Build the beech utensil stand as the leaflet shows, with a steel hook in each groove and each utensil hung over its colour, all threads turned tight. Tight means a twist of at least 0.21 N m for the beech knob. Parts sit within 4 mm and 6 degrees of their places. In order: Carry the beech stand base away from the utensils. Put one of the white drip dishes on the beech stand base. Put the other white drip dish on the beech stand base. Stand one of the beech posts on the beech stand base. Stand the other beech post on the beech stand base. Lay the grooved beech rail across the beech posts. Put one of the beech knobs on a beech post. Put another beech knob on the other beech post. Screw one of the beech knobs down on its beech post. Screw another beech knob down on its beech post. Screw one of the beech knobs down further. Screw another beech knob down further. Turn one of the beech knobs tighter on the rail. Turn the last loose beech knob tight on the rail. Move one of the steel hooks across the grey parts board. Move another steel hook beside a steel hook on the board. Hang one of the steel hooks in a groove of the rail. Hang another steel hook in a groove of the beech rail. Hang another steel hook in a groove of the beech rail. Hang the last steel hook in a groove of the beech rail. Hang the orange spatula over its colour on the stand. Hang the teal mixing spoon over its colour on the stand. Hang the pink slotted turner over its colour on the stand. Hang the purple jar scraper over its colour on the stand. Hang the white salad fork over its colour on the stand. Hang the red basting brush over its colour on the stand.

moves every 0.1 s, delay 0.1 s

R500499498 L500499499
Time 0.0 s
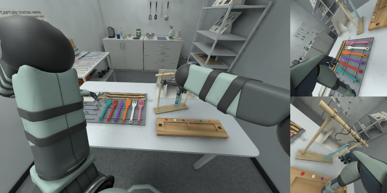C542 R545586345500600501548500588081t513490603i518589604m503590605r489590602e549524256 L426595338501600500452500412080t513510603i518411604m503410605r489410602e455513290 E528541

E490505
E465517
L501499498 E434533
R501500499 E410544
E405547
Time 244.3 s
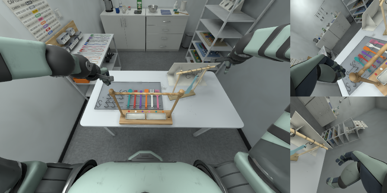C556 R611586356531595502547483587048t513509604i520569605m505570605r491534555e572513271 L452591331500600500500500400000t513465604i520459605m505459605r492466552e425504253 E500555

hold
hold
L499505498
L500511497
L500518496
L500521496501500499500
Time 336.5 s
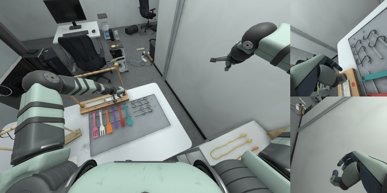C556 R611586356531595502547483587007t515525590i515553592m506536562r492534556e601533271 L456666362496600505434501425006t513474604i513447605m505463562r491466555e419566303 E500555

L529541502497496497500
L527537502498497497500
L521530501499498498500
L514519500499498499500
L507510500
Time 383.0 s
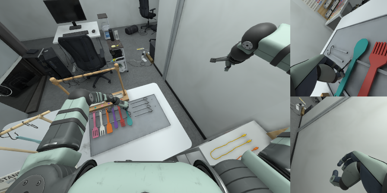C556 R611586356531595502547483587007t515525590i515553592m506536562r492534556e601533271 L455689345500600500400500501000t512465604i514456605m505463558r492465551e427592303 E500555

L483499498499512500500
L491499498499507500500
hold
hold
hold
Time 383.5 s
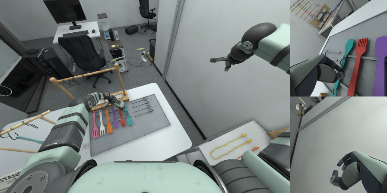C556 R611586356531595502547483587007t515525590i515553592m506536562r492534556e601533271 L449689345500600500401501517000t512465604i514456605m505463558r492465551e425598300 E500555

hold
hold
L501498497
hold
L501499498501500500500
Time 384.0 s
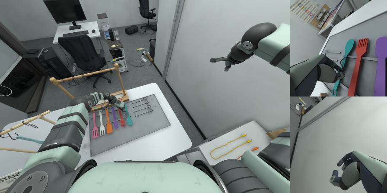C556 R611586356531595502547483587007t515525590i515553592m506536562r492534556e601533271 L450689345501600500401501517000t512465604i514456605m505463558r492465551e425597301 E500555

hold
hold
L501504500
L503510503
L503516504
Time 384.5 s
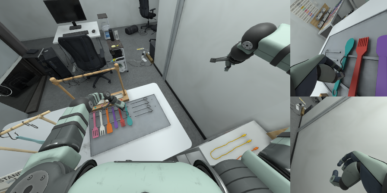C556 R611586356531595502547483587007t515525590i515553592m506536562r492534556e601533271 L450691346501600500401500517000t512465604i514456605m505463558r492465551e426601299 E500555

L502518504500500501500
L501515500
L500509498
hold
L500500498
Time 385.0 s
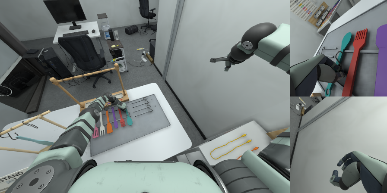C556 R611586356531595502547483587007t515525590i515553592m506536562r492534556e601533271 L450698347500600500401500517000t512465604i514456605m505463558r492465551e430613294 E500555

hold
hold
L500494499
L500487498e494491504
L500480497
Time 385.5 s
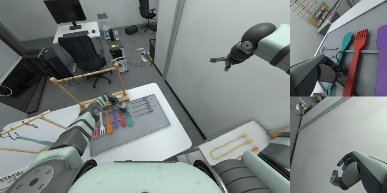C556 R611587356531595502547483587007t515525590i515553592m506536562r492534556e601533271 L451696347499600500401499517000t512465604i514456605m505463558r492465551e429611295 E500555

L500476495
L499474492
L499475488
L499476486
L497477485
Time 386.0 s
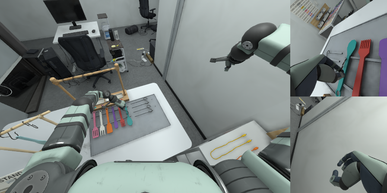C556 R611586356531595502547483587007t515525590i515553592m506536562r492534556e601533271 L451684344500600500401500516000t512465604i514456605m505463558r492465551e429594303 E500555

L497476486
L497475488
L497470492
L497465496500499499500
L492459502502496500500e499460500
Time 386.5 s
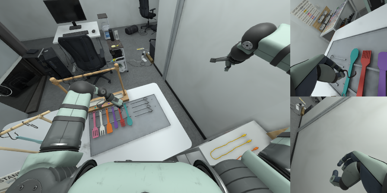C556 R611586356531595502547483587007t515525590i515553592m506536562r492534556e601533271 L449669340500600501401500516000t512464604i514456605m505463558r492465551e435575307 E500555

L486455507505494500500e495458497
L481453510507492501500e493460495
L479453511508491501500
L479453511508491501500
L478453512508491500500
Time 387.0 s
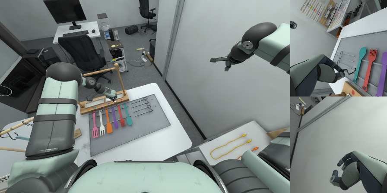C556 R611586356531595502547483587007t515525590i515553592m506536562r492534556e601533271 L440645346498599513400497502000t512464604i514456605m505463558r492465551e434552304 E500555

L478453512508491500500
L478453512508491501500
L479452512508491501500
L479453512508491501500
L479453512508491501500
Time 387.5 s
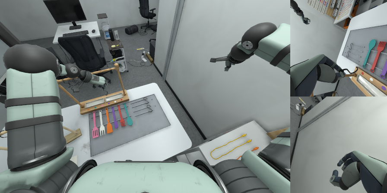C556 R611586356531595502547483587007t515525590i515553592m506536562r492534556e601533271 L428620354493596527401497484000t512464604i514456605m505463558r492465551e430535295 E500555

L478454512508490501500
L478453512508490501500
L479457512508491500500
L482477513506493500500
L485498513505495501500
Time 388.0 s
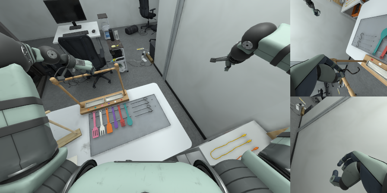C556 R611586356531595502547483587007t515525590i515553592m506536562r492534556e601533271 L417598362487592538405500468000t512464604i514456605m505463558r492465551e426527288 E500555

L491511510503497501500
L496513505
L499509501
hold
hold
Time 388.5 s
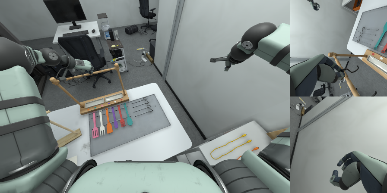C556 R611586356531595502547483587007t515525590i515553592m506536562r492534556e601533270 L415603365485591540406500466000t512464604i514456605m505463558r492465551e425530290 E500555

hold
L499500503500498500500
L498501508500496500500
L497503512500494499500
L496504513500493499500
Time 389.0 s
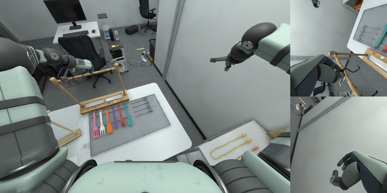C556 R611586356531595502547483587007t515525590i515553592m506536562r492534556e601533271 L414604368484591539408500461000t512464604i514456605m505463558r492465551e424531291 E500555

L496505511501495500500
L497506507
L498505504
L498504503500499500500
L499503501
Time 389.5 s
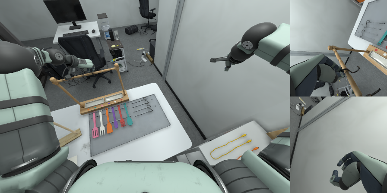C556 R611586356531595502547483587007t515525590i515553592m506536562r492534556e601533271 L412607373482591538410500456000t512464604i514456605m505463558r492465551e423535293 E500555

hold
hold
hold
Lt501501500i500499500
hold
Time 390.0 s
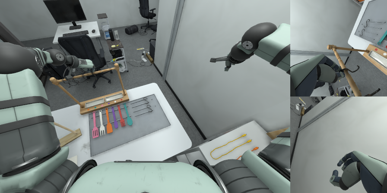C556 R611586356531595502547483587007t515525590i515553592m506536562r492534556e601533271 L412607373482591538410500456000t512465604i514456605m505463558r492465551e423535293 E500555

hold
Lt501501500i500499500
hold
Li500499500
Lt500501500i500499500
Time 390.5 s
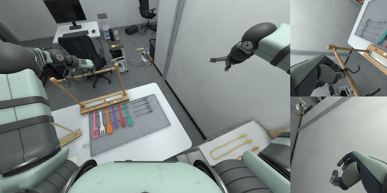C556 R611586356531595502547483587007t515525590i515553592m506536562r492534556e601533271 L412607373482591538410500456000t513466604i514454605m505463558r492465551e423535293 E500555

Lt500501500
Li500499500
Lt500502500
Li500499500
Lt500502500
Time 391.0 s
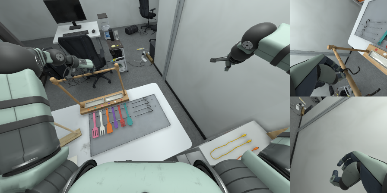C556 R611586356531595502547483587007t515525590i515553592m506536562r492534556e601533271 L412607373482591538410500456000t513468604i514453605m505463558r492465551e423535293 E500555

Lt499502500i500499500
Lt499503500
hold
Lt500502500
Li500499500
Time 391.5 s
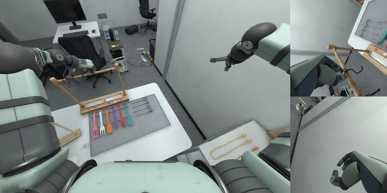C556 R611586356531595502547483587007t515525590i515553592m506536562r492534556e601533271 L412607373482591538410500456001t512472604i514452605m505463558r492465551e423535293 E500555

hold
hold
Li500499500
hold
hold
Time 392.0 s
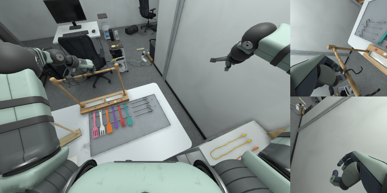C556 R611586356531595502547483587007t515525590i515553592m506536562r492534556e601533271 L412607373482591538410500456002t512472604i514451605m505463558r492465551e423535293 E500555

Li500499500
hold
hold
Li501499500
hold
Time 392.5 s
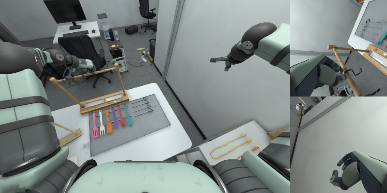C556 R611586356531595502547483587007t515525590i515553592m506536562r492534556e601533271 L412607373482591538410500456002t512472604i514450605m505463558r492465551e423535293 E500555

hold
Li501499500
hold
hold
Li501499500
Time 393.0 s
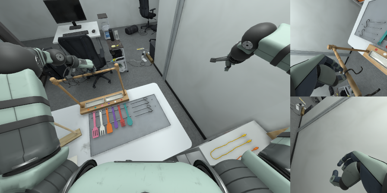C556 R611586356531595502547483587007t515525590i515553592m506536562r492534556e601533271 L412607373482591538410500456003t512472604i516449605m505463558r492465551e423535293 E500555

hold
hold
hold
hold
hold
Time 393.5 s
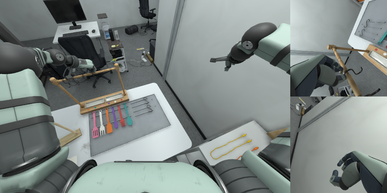C556 R611586356531595502547483587007t515525590i515553592m506536562r492534556e601533271 L412607373482591538410500456003t512472604i516448605m505463558r492465551e423535293 E500555

Lt500502500i497499500m500500505r500501504
hold
L500497498m500500504r500501504
L501491496t501501500
L503483493i499500500
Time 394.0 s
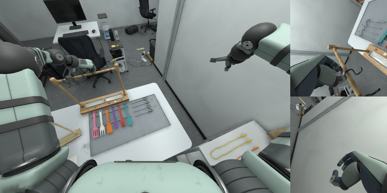C556 R611586356531595502547483587007t515525590i515553592m506536562r492534556e601533270 L413606372482591538410500456006t512474604i514447605m505463562r492466555e423534293 E500555

L505473489
L509478483502500500500
L516499474504500500500
L522521468506499499500
L523532467508499499500
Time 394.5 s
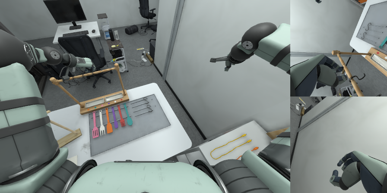C556 R611586356531595502547483587007t515525590i515553592m506536562r492534556e601533271 L419603362482589543410503456006t513474604i513447605m505463562r492466555e432524288 E500555

L523536467508499499500
L523538467507499499500
L522537467507499499500
L522537466507499499500
L523537467507499499500
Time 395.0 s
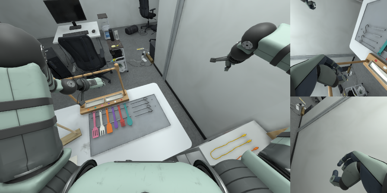C556 R611586356531595502547483587007t515525590i515553592m506536562r492534556e601533271 L431622345482582554412511455006t513474604i513447605m505463562r492466555e435527291 E500555

L526536469507498499500
L529535471505498498500e478531515
L533532474503497498500e478534514
L538527478501496497500e483532512
L544521484498495496500e503524512
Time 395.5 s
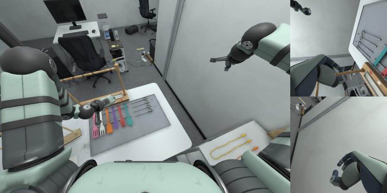C556 R611586356531595502547483587007t515525590i515553592m506536562r492534556e601533271 L448639331481578559415517451006t513474604i513447605m505463562r492466555e426543298 E500555

L547513492495494494500e529505510
L547505500492494494500e542482500
L544498506491494494500e542468491
L540492511490494494500e543465485
L535488514489494494500
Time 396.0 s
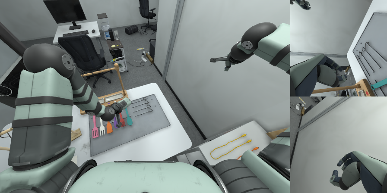C556 R611587356531595502547483587007t515525590i515553592m506536562r492534556e601533271 L472642332485587546422518440006t513474604i513447605m505463562r492466555e443535297 E500555

L533486517487493494500
L535482521485492493500
L537479525484492492500
L538477526484492492500
L537478525484493493500
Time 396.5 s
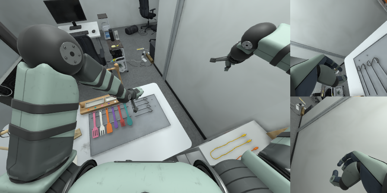C556 R611586356531595502547483587007t515525590i515553592m506536562r492534556e601533271 L493633343492598520432509427006t513474604i513447605m505463562r492466555e456526290 E500555

L535480523485494493500
L530483518488495494500
L521488513492496495500
L510493507495498497500
L503497502
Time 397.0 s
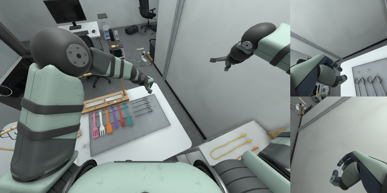C556 R611586356531595502547483587007t515525590i515553592m506536562r492534556e600533271 L507625351500600500439500421006t513474604i513447605m505463562r492466555e458528291 E500555

hold
hold
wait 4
L498499499
hold
hold
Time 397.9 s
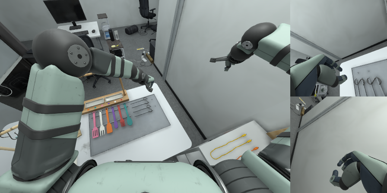C556 R611586356531595502547483587007t515525590i515553592m506536562r492534556e601533271 L507625351500600500439500421006t513474604i513447605m505463562r492466555e458529291 E500555

hold
R499500499 L499500499
R499503499e499505502 L499504499e501506501
R499509498e499511502 L499510499e501512501
R499514498e499516502 L499515498e500518501
R499519499e499520502 L499519499e500521502
R499524499e499522503 L499524499e501525503
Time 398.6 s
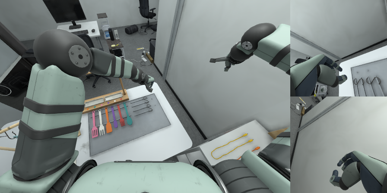C556 R611587356531595502547483587007t515525590i515553592m506536562r492534556e601534271 L507626351500600500439500421006t513474604i513447605m505463562r492466555e458530292 E500555

R498525499e500523503 L499525499e501526503
R498522498e499522502 L499522499e501524502
R499520498e499522502 L499520499e500523501
R499518498e499522502 L499519498e500523501
R499519498e499522502 L499520498e500523501
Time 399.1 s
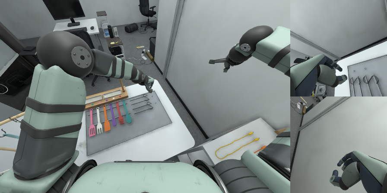C556 R611588356531595502547483587007t515525590i515553592m506536562r492534556e601535271 L507627352500600500439500421006t513474604i513447605m505463562r492466555e458531292 E500555

R499521499e499522502 L498521499e501524501
R499521499e499522502 L498522499e501524502
R498519499e499521502 L499520499e500523501
R498518499e499521502 L500519499e500522501
R499519498e499521502 L499519499e501522501
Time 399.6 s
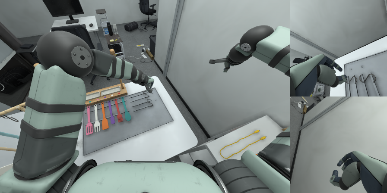C556 R611588356531595502547483587007t515525590i515553592m506536562r492534556e601535271 L507627352500600500439500421006t513474604i513447605m505463562r492466555e458531292 E500555

R499520498e499521502 L499519498e501522501
R499520499e499521502 L499520499e500522501
R499519499e499521502 L499520499e500523502
R499518499e499520502 L499519499e500522501
R499519499e499521502 L499519499e500522501
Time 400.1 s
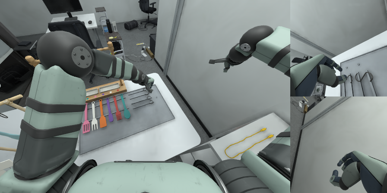C556 R611588356531595502547483587007t515525590i515553592m506536562r492534556e601535271 L507627352500600500439500421006t513474604i513447605m505463562r492466555e458531292 E500555

R499517499e498520502 L499517499e500521500
R499514498e498520501 L499514499e500519499
R499507498e498513501 L499508499e500513499
Le500506500
R498499499
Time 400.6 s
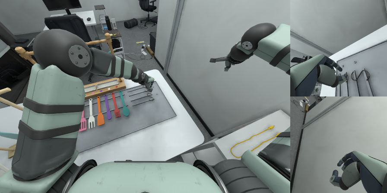C556 R611586356531595502547483587007t515525590i515553592m506536562r492534556e601533271 L507625352500600500439500421006t513474604i513447605m505463562r492466555e458528291 E500555

hold
hold
hold
L499506499
L499514499
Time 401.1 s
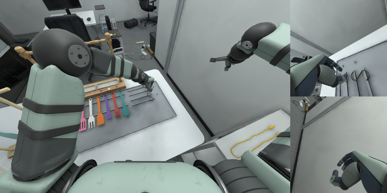C556 R611586356531595502547483587007t515525590i515553592m506536562r492534556e601533271 L507626352500600500439500421006t513474604i513447605m505463562r492466555e458529292 E500555

L500525499
L500532499
L500529499
L499520499501500501500
L499509499
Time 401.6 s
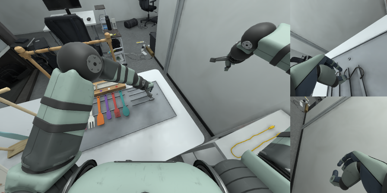C556 R611586356531595502547483587007t515525590i515553592m506536562r492534556e601533271 L507639352500600500439500421006t513474604i513447605m505463562r492466555e461538297 E500555

hold
hold
hold
L500505499t500499500i500501500
L500512498500499499500t500497500i500502500m500500499
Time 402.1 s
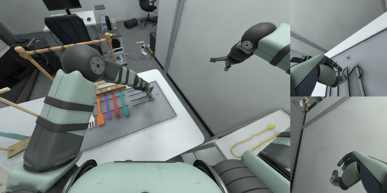C556 R611586356531595502547483587007t515525590i515553592m506536562r492534556e601533271 L507641352500600500439500421006t513474604i513447605m505463562r492466555e461539297 E500555

L500519498t500496499i500503499m500500498r500499498
L500523498t500501500i499500500m499500500r500500501
L499519498499500500500t500501500i500499500m500500501r500500501
L499512499i500499501
L499505499
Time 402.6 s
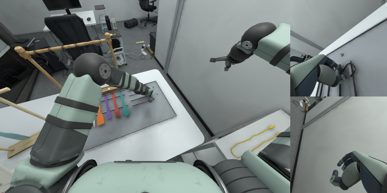C556 R611586356531595502547483587007t515525590i515553592m506536562r492534556e601533271 L508650351500600499440499420004t513473604i513449605m505464562r492466556e462546300 E500555

hold
L499502498
Li500499500
Li500501500
L499500498t500496500i501504500
L499499498i500504500
L499499498500500500500i501505500
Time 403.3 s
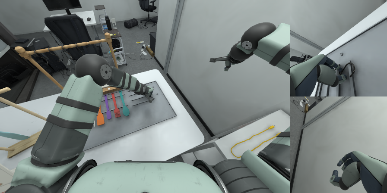C556 R611586356531595502547483587007t515525590i515553592m506536562r492534556e601533271 L508650352500600500440500420002t513471604i513450606m505463562r492466556e462546300 E500555

Lt500497501i501506500
Lt500497501i501506500
Lt500496500
Lt500497499
Lt500494498i500506498m500500499r500500498
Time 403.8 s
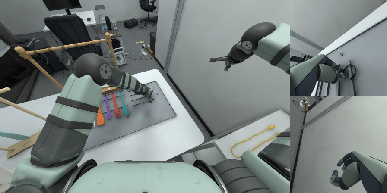C556 R611586356531595502547483587007t515525590i515553592m506536562r492534556e601533271 L508650351500600499440500420000t513468605i514456606m505463562r492466556e462546300 E500555

L499501499m500500497
L499503499i501506498r500500497
L499503499m500500497
Lm500500498r500500498
L499501499
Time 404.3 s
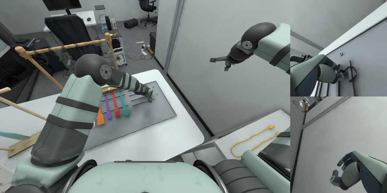C556 R611586356531595502547483587007t515525590i515553592m506536562r492534556e601533272 L508651352500600500440500420000t512467605i514457605m505463559r492466553e463546301 E500555

L499499499
Lm500500499r500499499
hold
hold
L499495499
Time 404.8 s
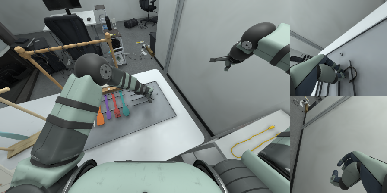C556 R611586356531595502547483587007t515525590i515553592m506536562r492534556e601533271 L508650351500600499440500420000t512467605i514457605m505463558r492465551e462546300 E500555

L499491499
L499485500
L499482499
L499484499
L499489499t502495499
